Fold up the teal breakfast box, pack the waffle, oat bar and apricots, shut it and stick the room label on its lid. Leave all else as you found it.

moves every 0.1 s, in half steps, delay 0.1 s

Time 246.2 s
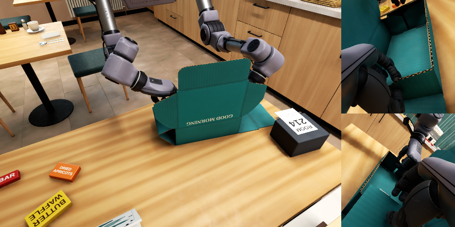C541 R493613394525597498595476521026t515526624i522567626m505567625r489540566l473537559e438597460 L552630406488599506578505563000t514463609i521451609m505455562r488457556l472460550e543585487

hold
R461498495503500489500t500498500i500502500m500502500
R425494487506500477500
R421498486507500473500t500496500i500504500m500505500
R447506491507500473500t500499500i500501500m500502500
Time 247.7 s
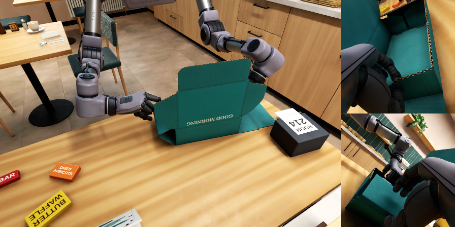C541 R481619392567574508572433516045t515517624i523577626m505577626r489540566l473537559e410597458 L553630406488599506578505563000t514463609i521451609m505455562r488457556l472460550e543585487

R561502517499500504500t500491500i501508500m500508500
R568500518496500522500t500493500
R556498515493500531500t500495500
R539502511492500536500t500499500m500500499
R521506506492500538500m500499500
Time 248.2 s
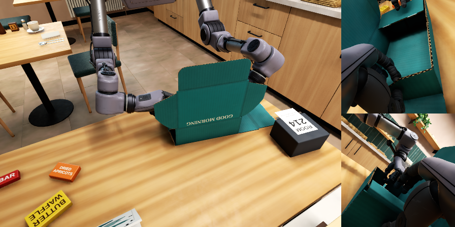C541 R495620395561579507577439517064t515506624i524585626m505585625r489540566l473537559e423599461 L553630406488599507578505563000t514463609i521451609m505455562r488457556l472460550e543585487

R512510507492500538500i500499500m500498500
R508512506492500536500t500503500i500500499m500499500
R506514505492500536500t501512500i500496499m500496499r500500498l500500499
R501514504493500533500t502526498i499490499m500490498r500500497l500500498
R499514504493500531500t502530496i499487500m500488498r500500497l500500497
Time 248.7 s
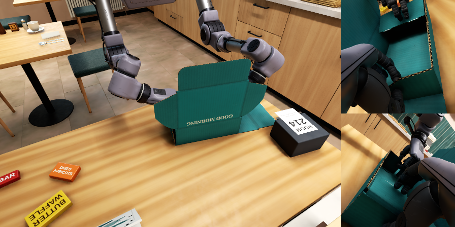C541 R498623395532595500593469520061t515507624i524584625m505583625r489540566l473537559e439598463 L553630406488599506578505563000t514463609i521451609m505455562r488457556l472460550e543585487

R499514504491500528500t503537490i499484498m500485496r500500497
R501512504490500524500t503533490i499486498m500488497r500500497l500500498
R504512505489500520500t503533489i499483496m500485497r500500497l500500498
R504512505489498514500t501520494i499489498m500491499r500500497l500500498
R504512505490498509500t499509498i500496500m500496501r500501497l500501498 Li499522478
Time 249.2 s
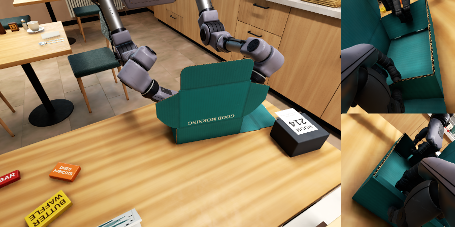C541 R496626395507599492598494521014t517535621i522564623m505563621r489541561l473537555e449597466 L552630406488599506578506563000t513463609i521451609m505455562r488457556l472461550e543585487

R501510504489500505500t499502500i500501501m500501501r500500498
R499512504488500503500t499500500i500501500m500501500r500500501l500500501
R495512506490500501500t501502499i500498499m500499499
R493510504492500500500i500498499r500500502
R491510505491500498500t500497502i500505502m500505503r500499507l500500505
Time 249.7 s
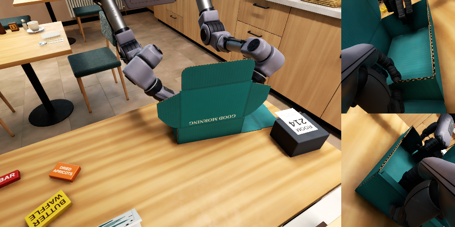C541 R496628395503598482598501521010t516536621i522561623m505560621r488541559l473538554e452598471 L553630406488599506578506563000t513463609i521451609m505455562r488457556l472461550e543586487

R491510505491498498500t500506500i500501501m500501502r500500504l500500503
R489512505491498498500t501517495i500494499m500495499r500500501l500501500
R489516505493500498500t503530485i499485495m500486494r500501498
R487516506493500496500t504530484i499485494m500486493r500501497l500500498
R487516506495500491500t504531483i499485494m500486494l500500498
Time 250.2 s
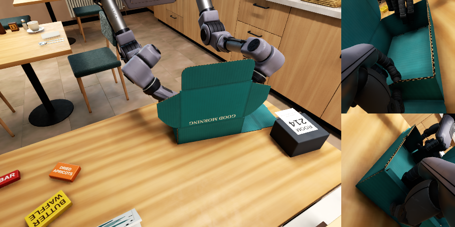C541 R495628395505596473598501522004t516541621i522560623m505560622r488542561l473538556e451600474 L553630406488599506578506563000t513463609i521451609m505455562r488457556l472461550e543586487

R485516505497500488500r500501498l500500498
R485518505498500486500i499484494m500485493r500501498l500501498 Lt512474482
R485518505498502486500r500501498l500501498
R487518504500502492500m500483492r500500498l500501498
R488518503501500498500
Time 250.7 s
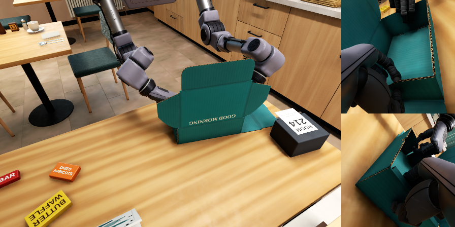C541 R495628395516593468597491522003t515543621i522561624m505561624r488544558l473539553e445603477 L553630406488599506578506563000t513463609i521451609m505455562r488457556l472461550e543586487

R487516504504500493500
R484514503506500484500t506528484l500501499
R484510503507500481500
R484510503507500481500
R488508503i499483493m500481490
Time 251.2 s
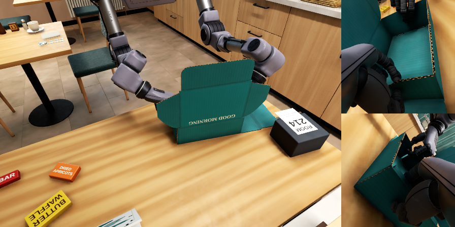C541 R494628395526592470596480522003t515543621i522561624m505561624r488544558l472540551e439605477 L553630406488599506578506563000t513463609i521451609m505455562r488457556l472460550e543586487

hold
hold
hold
hold
R497508503511500507500
R501510502521498515500
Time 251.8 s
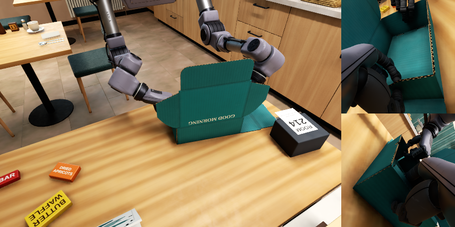C541 R494628395530591472594475521003t515543621i522560624m505561625r488544558l472540551e436605476 L553630406488599506578506563000t513463609i521451609m505455562r488457556l472460550e543586487

R502512501527498519500
R505516503527498519500
R505528503527498519500
R506538505525498515500t505531482m500485491r500499500
R504542505520500511500
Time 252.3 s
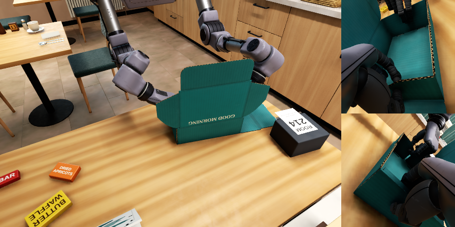C541 R495628395517598489597486521003t515540622i521558624m505558624r488544555l472540551e443600469 L552630406488599506578506563000t513463609i521451609m505455562r488457556l472460550e543585487

Rt504525488i499489496m500490495
Rt502510497i500497499m500497499r500500501
Rt501501500i500501500m500501501
Rt501500500i500501500m500501500
Rt500502499i500502500m500502500
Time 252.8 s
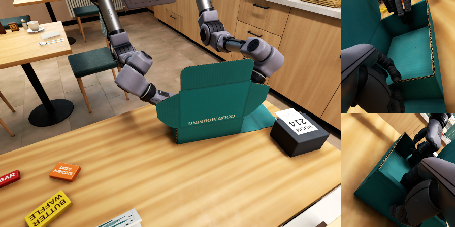C541 R496629395515598491597487520007t514536623i521558624m505558624r488543554l472540551e445599467 L553630406488599506578506563000t513463609i521451609m505455562r488457555l472460550e543586487

Rt500503498i500503500m500502500r500500501
Rm500502500
Ri500501500m500501500
Rt500506498i500499500
Ri500498500r500501503
Rt501507498
Rt501508498r500501504
Rt501509498
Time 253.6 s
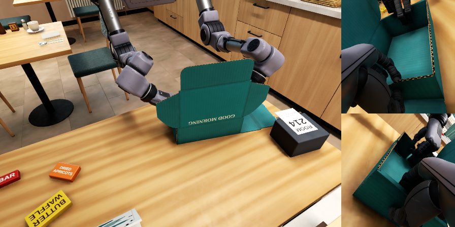C541 R496629395515599491597487520012t515533623i522559624m505561624r488543553l472540551e445599467 L553630406488599506578506563000t513463609i521451609m505455562r488457555l472460550e542586487

hold
Rt501509497r500502504
Rt501508497i500502500m500502500r500502505
Rt501503499i500505501m500504501r500500509l500498503
Rt501500499i501506501m500505501r500500513l500499504
Rt500498500i500505501r500500515l500499504
R493530511t500497501i500503501m500502501l500499505
R493498511512498499500t500496502r500500515
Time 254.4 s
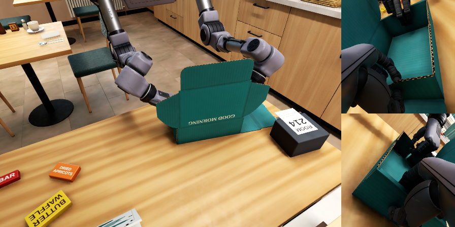C541 R496629394515598491597487520017t516533622i522565625m505565625r488543559l473539555e445599466 L553630406488599506578506563000t513463609i521451609m505455562r488457555l472461550e542586488

R495462510512498492500t500495502r500501515l500499503
R495430506509500487500r500502511
R494418502506500486500r500500499
R494450502r500498493
R496484501
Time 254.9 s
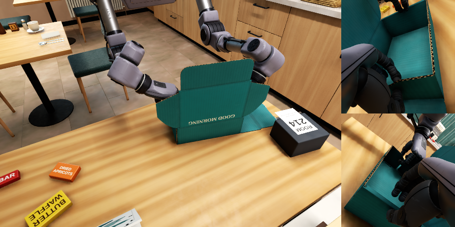C541 R495616395524597497596477519023t515528624i522566625m505566625r489543576l473538559e441598463 L553630406488599506578506563000t513463609i521451609m505455562r488457555l472460550e543586487

Rr500498495
R497502503502500499500r500499497
hold
hold
R499526502500500506500i500499500m500499500 Lt512475483
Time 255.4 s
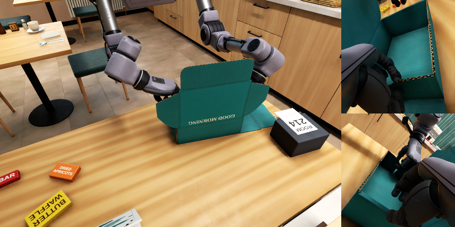C541 R495613395525597498595476519024t515528625i522566625m505566625r489541567l473538559e440597462 L553630406488599506578506563000t513463609i521451609m505455562r488457556l472460550e543585487

R499550504497500511500t500502500i500498500m500498500 Lt512477485i499520480
R502560506498500513500t500505499m500498499r500500499 Lt512478486i499519482
R499556504498500513500t500501500m500499500 Lt511479487i499519483
R499534502497500509500 Lt511480488i499518484
R497512503
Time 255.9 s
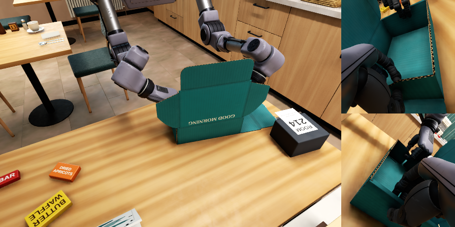C541 R496624395516599497597484519019t515531624i522564625m505564625r489541566l473538559e444598464 L553630406488599506578506563000t513463609i521451609m505455562r488457556l472460550e543585487

Lt511481488
Rt500501500i500498500m500498500 Lt511481489i499517485
Rt500505500i500495500m500495500
Rm500495500
Rt500505500i500495500m500495500
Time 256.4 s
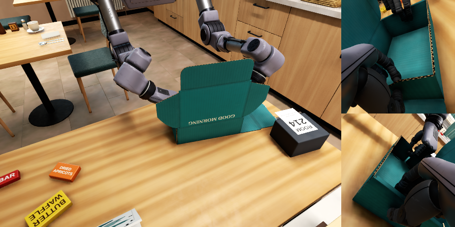C541 R495625395515599496597486519014t515532624i522561625m505561625r489540566l473538559e444598465 L553630406488599506578506563000t513463609i521451609m505455562r488457556l472460550e543586487

Rt500505500i500495500m500495500
Rt499500500i500495500m500495500
Rt500499500i499494500m500494500
Rt501508498i500497499m500497498
Rt502520494i499493497m500494496r500500498l500500498
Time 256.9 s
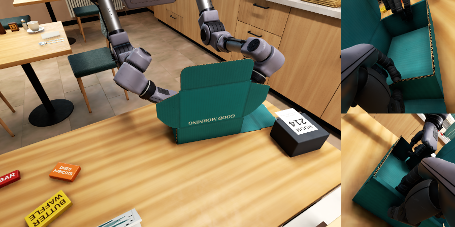C541 R496625395515599496597486519007t515533625i521555626m505555626r489540566l473538559e445598465 L553630406488599506578506563000t513463609i521451609m505455562r488457556l472460550e543586487

Rt503530487i499489494m500490493r500500497
R497502503t504530487i499487494m500487493r500500497l500500497 L492516509
R493502504502496499500i499485494m500486493r500500497 L486516517505498503500
R488502508502494499500r500500497l500500498 L478516525505494503500
R482500509500492500500r500500497l500500498 L472516533505492503500
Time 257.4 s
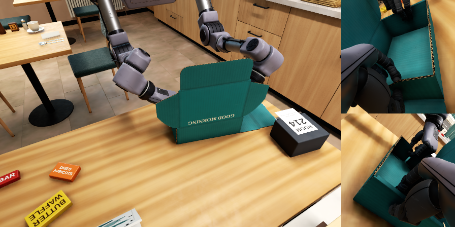C541 R495626396515599496597486521004t515537624i521556625m505556625r489541562l473538556e444598465 L552630407488599505577506564000t514463609i521451609m505455562r488457556l472460550e542587488

R479502513500490500500r500500497l500500498 L470516540505492503500
R479502513500488500500 L468516541504490501500
R481502512500490500500r500501497l500501498 L470516538504490501500
R483502511500492500500 L472516533505492503500
R486502510500492500500 L475516528505494503500
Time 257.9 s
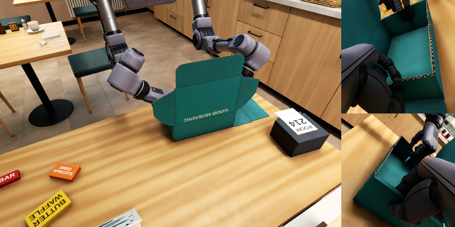C541 R489626398515599497595487530004t515537624i521555625m505556625r488541557l473538553e440599464 L545630415488599504571506570000t514464609i521451609m505455562r488457556l472460550e535595497

R492502507r500501499l500501498 L483516522505496503500
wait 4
Rt502515495i499493497m500493497 Lt510478487i499519483
Rt500499500i500499500m500499500 Lt510478486
Ri500501500m500501500 Li499519482
hold
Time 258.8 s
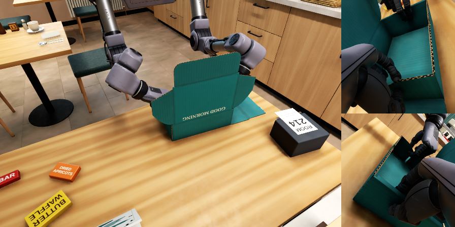C541 R488626399515599497594487532006t515535625i521556626m505556626r488542556l472539551e439599464 L544630417487599504569506572000t514464609i521451609m505455562r488457556l472460550e532598500

Rt500501500i500501500m500501500
Rt500500499i500501500m500501500
Rt500497500i500505500m500505500r500500501
Rt500494499i501508500m500507500r500498505l500499504
Rt500494500r500498506l500499505
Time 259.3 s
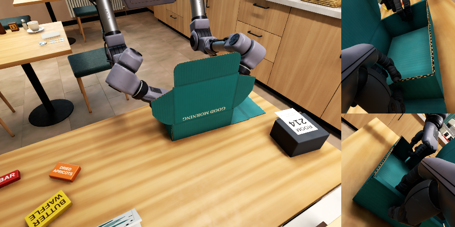C541 R488626399515599497594486532011t515533625i521558626m505558626r488542556l472539551e439599464 L544630417487599504569506572000t514464609i521451609m505455562r488457556l472460550e532598500

Rt500498500r500498506l500500506
Ri500501500r500500505l500499505
Rr500500504
R497478503503500495500
R499440502506500486500t500501500
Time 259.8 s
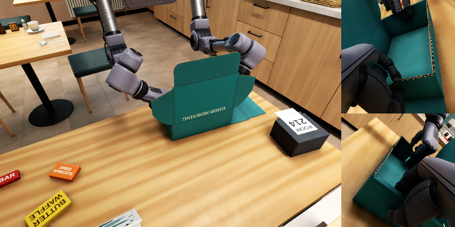C541 R488626399515599498594486532021t515528625i522565626m505564626r489540565l473538559e439599464 L544630417487599504569506572000t514464609i521451609m505455562r488457556l472460550e532598500

R516432504508500483500t500504500i500495500m500496500 Lt506488494i499511492
R551456510506500486500t500506500i499494500m500494500 Lt499500500i500501500l500500499
R580490518505500488500i499493500m500494500 L496504507t500501500i500499500l500500501
R587516520506500492500t500505500i499493500m500494500 L500484508l500500501
R577538519507500494500t500505500i499493500m500494500 L503462503t501502500i500499500
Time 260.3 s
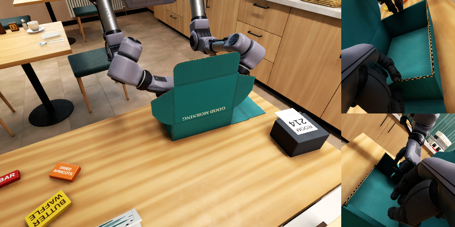C541 R499614401527596502591474531010t515534625i521559626m505559626r489540566l473538559e443597462 L543630417487599504569506572000t513464609i521451609m505455562r488457556l472460550e532598500

R565554516505498496500t500505500i499493500m500494500 L507448496i500499500
R550570512503498497500t500505500m500495499 L518454497496508501500t501505499i501495500m500500501
R532582509t500505500 L531472507484522501500t501507499i501489500m500501505r500502505l500501504
R514576506t501509497i500495498m500495498r500500499 L542486515475532501500t501509500i501487500m500501506r500503506
R504554505t501511496m500495498r500500497l500500497 L546492516471536502500t501509500i501488500m500500506r500502508l500501505
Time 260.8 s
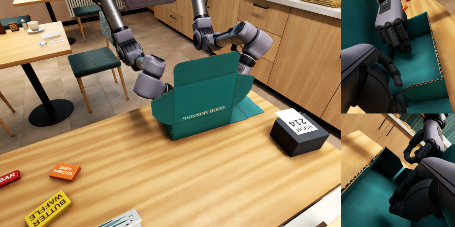C541 R514630405530595507590469531000t514539625i521550626m505551625r489540566l473538559e452595466 L547620418487599501574509567004t514469609i522445609m505455564r488458557l472461552e537596499

R498534501t501503499i500499500m500499500 L555494515471536502500t501505500m500500506l500501505
R498530501t501505498i500499499m500499499r500500497 L566496518473536500500t500501499m500501505r500500504
R499534504t502517493i499490496m500492496r500501498l500501499 L579508529479530498500t500498500m500501504
Rt503529483i498481490m500484490r500501498l500501498 L590522536489518497500l500500501
Rr500500497l500500498 L598532542496508495500
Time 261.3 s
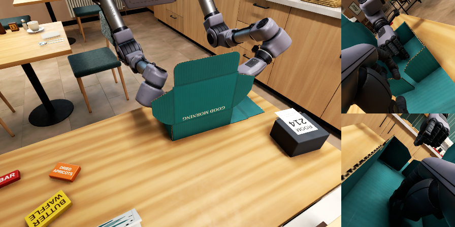C541 R514636404531595506590469531000t516546622i521553626m505549625r489540562l473538556e452595466 L562619422484597482591521536016t515476608i523433609m505457573r489460565l473462559e556594505

Rr500500497l500500498 L597534540500504492500l500500501
Rm500489493l500501498 L572528531502500493500
Rr500501498l500501498 L534514517
Ri498480491r500501498l500501498
Rt504526486r500501498
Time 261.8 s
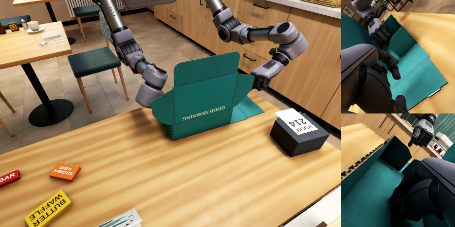C541 R514637404531595507590468531000t515548621i521553626m505545622r488541558l473539553e451595466 L582626430488597481593518532015t515475609i523433609m505457574r489460566l473462560e568590510

Rr500501498l500501499
hold
R504526507501502502500
L505498503
hold
hold
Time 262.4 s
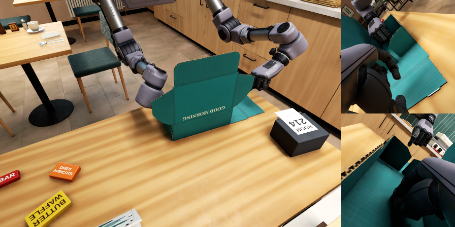C541 R514637404531595507590468531000t515549621i521554626m505546623r488543556l472540551e451595466 L582626430488598481593518532015t515475609i523433609m505457574r489460566l473462560e568590510

hold
L496522514
L489544520500496500500
Ri498479490 L491556517
L497558509
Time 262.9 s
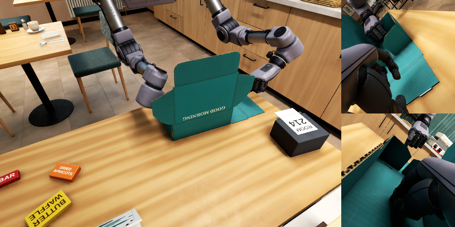C541 R515637404531595507590468531000t515549621i521554626m505545622r488543556l472540551e452595466 L581632432488598481592518534015t515475609i523433609m505457574r489460566l473462560e567592512

L501546502
L499532502
L494514500
L485506500
L479506498
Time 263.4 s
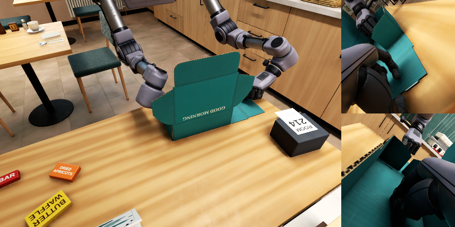C541 R515637404531595507590468531000t515549621i521554626m505545622r488543556l472540551e452595466 L580640431489597481592517534015t515475608i523433609m505457574r489460566l473462560e564594512

L480506497
hold
L488506501
Lt500497500
hold
L490506501t501496499
L492494502495500512500t501495499
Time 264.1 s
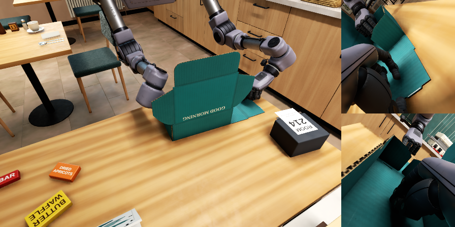C541 R515637404531595507590469531000t515549621i521554626m505545622r488543556l472540551e451595466 L578640431490598481592517534018t515477609i523433609m505457574r489460566l473462560e562595512

L494480502492498523500
L498476501490498530500t501493498
L498476501487498533500t502492498
L496478501485498536500t501491497
L494480502485496536500
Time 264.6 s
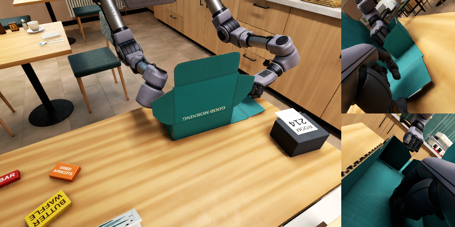C541 R515637404531595507590468531000t515549621i521554626m505545622r488543556l472540551e451595466 L577635431472592474587536534019t515478609i523433609m505457574r489460566l473462560e568592514

L494480500486496537500t502490497
L491480498485496536500
L487478498485496536500t502491498
L482478497485496536500t502492500
L476478495486498531500
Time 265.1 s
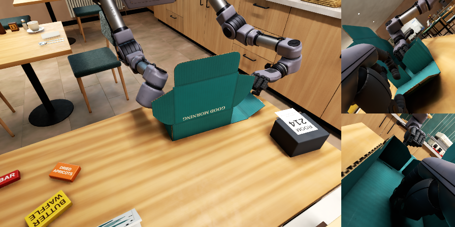C541 R515637404531595507590469531000t515549622i521554626m505545622r488543556l472540551e451595466 L576628430447576462570565530013t515473606i523433609m505457574r489460566l473462560e574588515

L469478493489498526500t502498502
L462482490492498521500t501501503
L455486488496500514500t501504503
L444488494501502502500t500507504
L437486500504502493500t500510505
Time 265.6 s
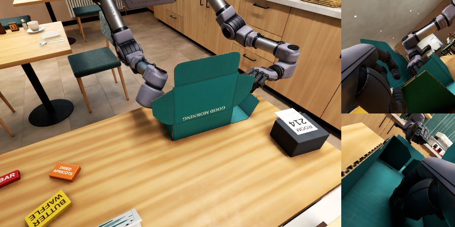C541 R515637404531595507590468531000t515549621i521554626m505545622r488543556l472540551e451595466 L569621427434560455555580525005t517465604i523433609m505457574r489460566l473462560e572590515

L443472496504504486500t500507503
L447460489508504483500
L445458485508504483500t500502501
L443464483506504486500
L441470482504504486500
